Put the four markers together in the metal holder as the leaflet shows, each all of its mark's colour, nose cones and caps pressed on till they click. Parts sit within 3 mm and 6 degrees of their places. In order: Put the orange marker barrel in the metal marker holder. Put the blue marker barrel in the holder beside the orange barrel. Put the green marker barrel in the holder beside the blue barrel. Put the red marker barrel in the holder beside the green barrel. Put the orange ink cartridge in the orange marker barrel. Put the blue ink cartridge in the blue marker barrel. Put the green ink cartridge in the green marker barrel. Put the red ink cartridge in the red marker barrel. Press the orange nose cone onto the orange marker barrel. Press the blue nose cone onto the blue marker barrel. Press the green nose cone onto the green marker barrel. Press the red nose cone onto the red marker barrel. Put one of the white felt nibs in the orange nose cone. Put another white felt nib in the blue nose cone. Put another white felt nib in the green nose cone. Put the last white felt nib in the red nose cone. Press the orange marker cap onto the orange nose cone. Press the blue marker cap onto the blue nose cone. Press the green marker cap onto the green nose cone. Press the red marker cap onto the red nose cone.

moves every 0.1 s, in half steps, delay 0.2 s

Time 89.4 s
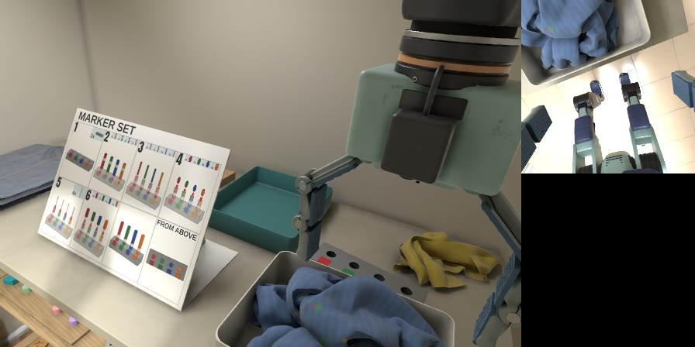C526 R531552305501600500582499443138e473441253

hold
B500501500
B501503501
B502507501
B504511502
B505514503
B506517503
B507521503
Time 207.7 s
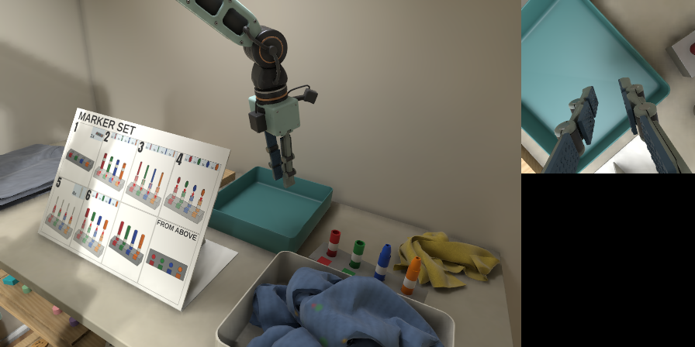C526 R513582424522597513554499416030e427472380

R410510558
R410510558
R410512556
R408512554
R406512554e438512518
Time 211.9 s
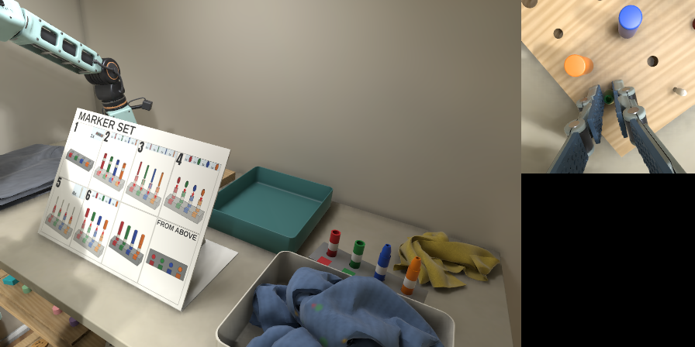C526 R413610484521597513555500416014e375502399

R505428495e495462485
R534434482e509452482
R567454464e524450484
R587472453e532452485
R593480450e536456484
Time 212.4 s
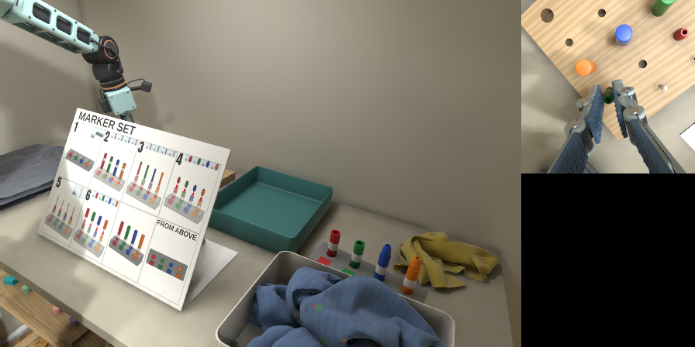C526 R417594482521597514555500417014e376490395

R593486448e540462487
R595490448e543468489
R593492450e545472490
R593492448e547474490
R593492448e549478490
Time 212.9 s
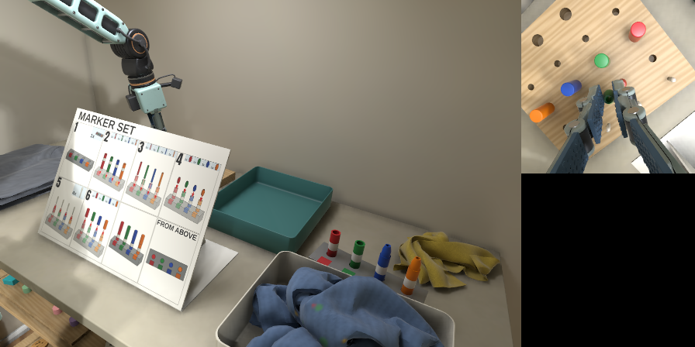C526 R443590467521597514555500416014e388480392

R595494448e551480489
R595494448e553484489
R593494448500502500500e555486489
R592496446e555488487
R592496446e557490486
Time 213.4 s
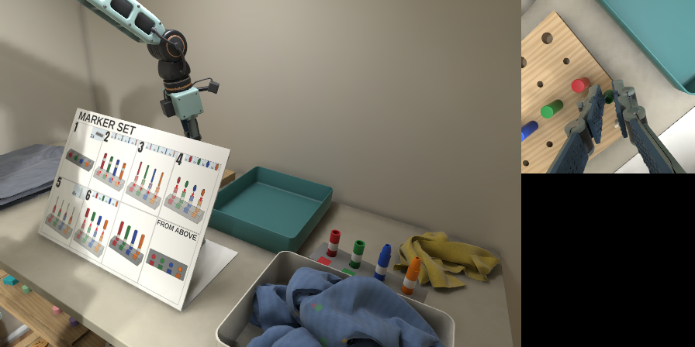C526 R469588453521597513555500416014e403475389

R592496446e557494486
R592496444
R592496442
R591496440
R589496438502500498500
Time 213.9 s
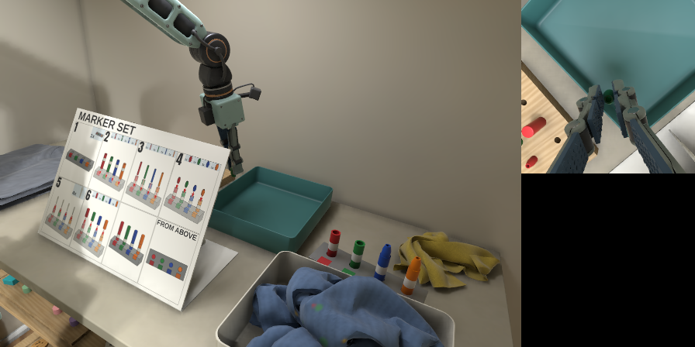C526 R491587439521597513554500416014e416473385

R587496437
R582498435
R582498433
R582498432e553512479
R579498428
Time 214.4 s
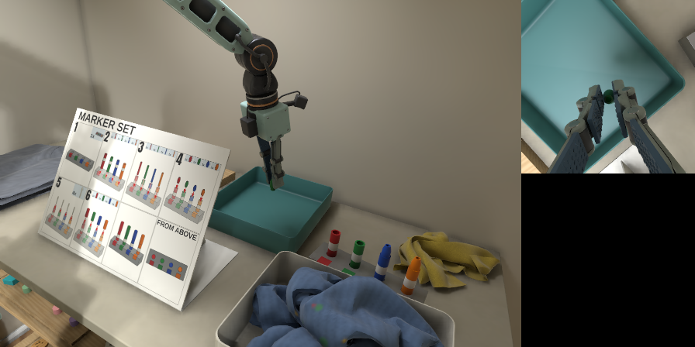C526 R518586420521597513554499416014e436474377

R577500426
R577500424
R576500422
R575502425
R566502432500502498500
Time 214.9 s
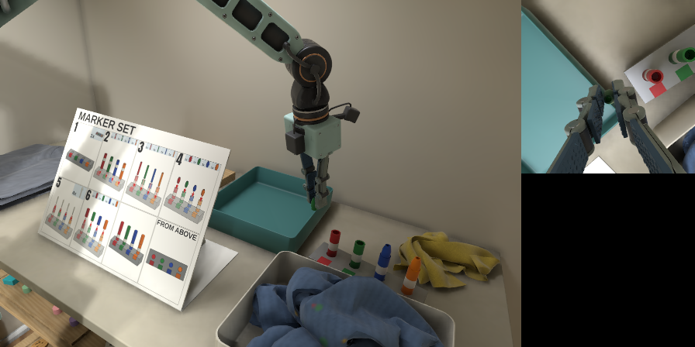C526 R539586399521597513554499416014e451477369

R555502440
R539504457
R526504473
R512504488
hold
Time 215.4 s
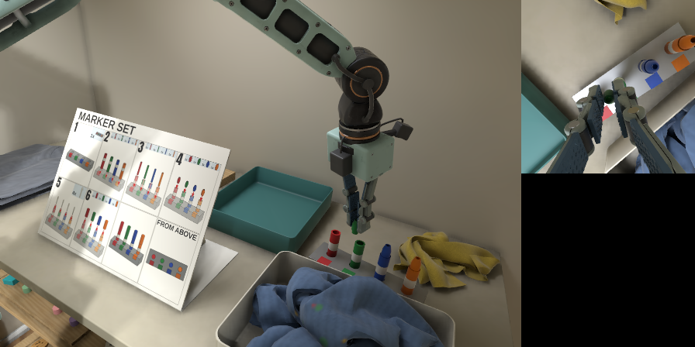C526 R554587383522597513554499416014e460481362

hold
hold
R502510500
R504520501
R504522501
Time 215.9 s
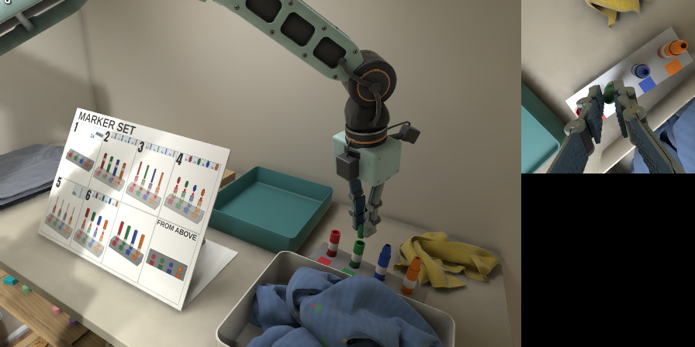C526 R555587383522597513553499415014e461482362

R502516500
hold
hold
R500500500
hold
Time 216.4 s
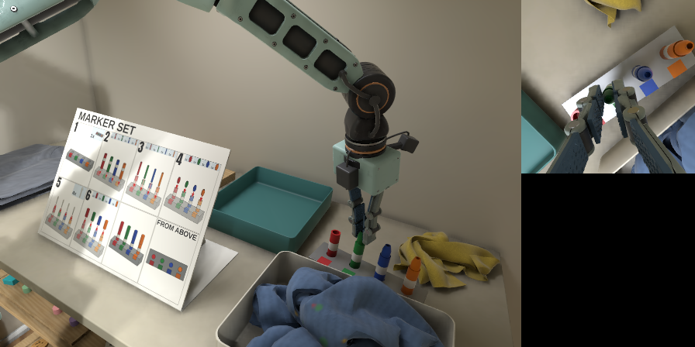C526 R555591383522597513553499415014e462484362

R500502500
R500508500
R500516500
R500518500
R500524500
R500524500
R500520500
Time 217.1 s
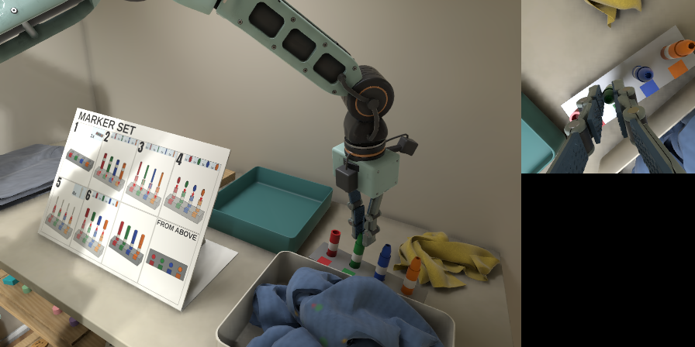C526 R556592383523597513553499416014e463485362

R498508500
R498500500
R498498500
hold
hold
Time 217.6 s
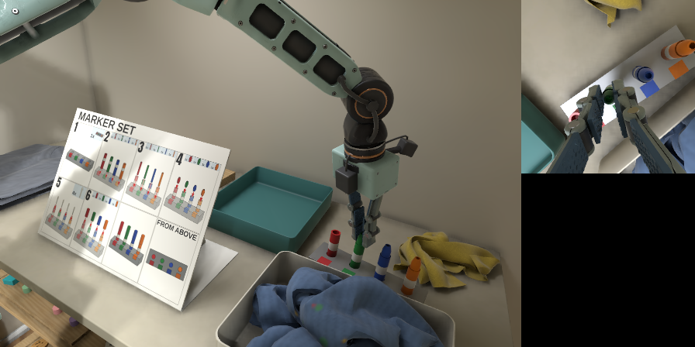C526 R556593383522597513553499415014e463485362

hold
R502500500500500500516
hold
R500498500
hold
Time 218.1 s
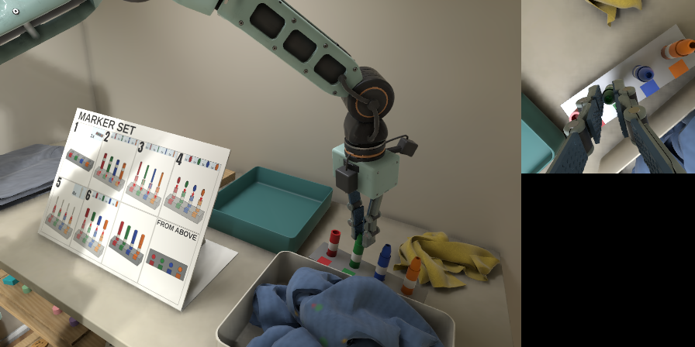C526 R556593383522597512553499415024e463485362

hold
R500490500e497500505
R500476500e492492503
R498452500e488480498
R493438507e482472499
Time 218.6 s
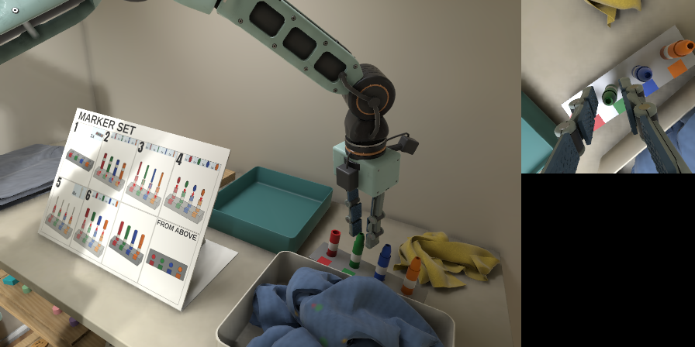C526 R555590383522597513553499416030e462484363

R469450536e468472514
R443474568e454474530
R429492583e447480537
R427498583e448486539
R426504579500498502500e449490537
